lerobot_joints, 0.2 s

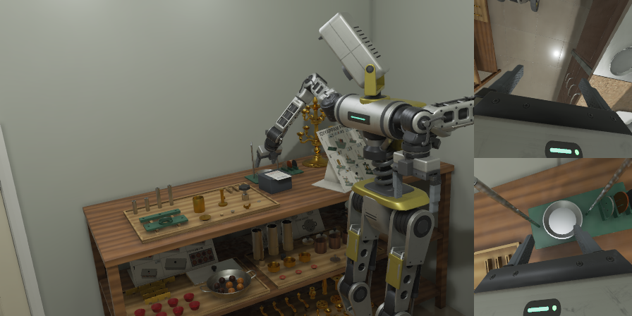R joints 58 115 -106 106 -139 49 116, 140 -684 96, -1 -60 -80, -100 2 0, 78. L joints 33 114 -30 118 110 -85 15, 286 443 298, 0 0 -100, 0 100 0, 110. Torso joints 486. Base. Camera 1126 1284 774, -38 -88 -28, -91 41 -9
{"right_j1.pos": 58.3, "right_j2.pos": 115.3, "right_j3.pos": -106.2, "right_j4.pos": 106.0, "right_j5.pos": -139.3, "right_j6.pos": 48.5, "right_j7.pos": 115.9, "right_grip.pos": 71, "left_j1.pos": 32.8, "left_j2.pos": 114.2, "left_j3.pos": -29.6, "left_j4.pos": 118.4, "left_j5.pos": 110.3, "left_j6.pos": -85.3, "left_j7.pos": 14.8, "left_grip.pos": 100, "t1.pos": 485.7, "forward.pos": 0.0, "left.pos": 0.0, "turn_left.pos": 0.0}

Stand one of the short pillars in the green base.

{"right_j1.pos": 61.0, "right_j2.pos": 108.6, "right_j3.pos": -100.7, "right_j4.pos": 104.4, "right_j5.pos": -135.1, "right_j6.pos": 60.0, "right_j7.pos": 116.0, "right_grip.pos": 34, "left_j1.pos": 32.9, "left_j2.pos": 114.2, "left_j3.pos": -30.0, "left_j4.pos": 118.4, "left_j5.pos": 110.2, "left_j6.pos": -85.0, "left_j7.pos": 14.8, "left_grip.pos": 100, "t1.pos": 487.5, "forward.pos": -0.2, "left.pos": 0.0, "turn_left.pos": 0.0}
